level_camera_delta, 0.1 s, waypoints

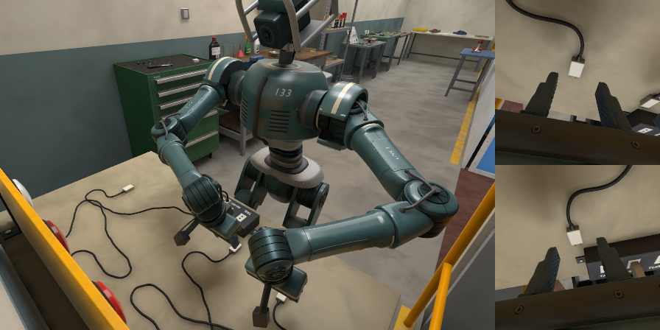R -34 539 494, 23 92 31, -79 -1 61, 49. L 93 538 356, 21 93 32, -84 0 54, 50. Base. Camera 611, 2 53 85, 100 -4 0

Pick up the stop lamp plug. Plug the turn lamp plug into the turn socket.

R513524510507499494500 L503512504513500491500 B500500500
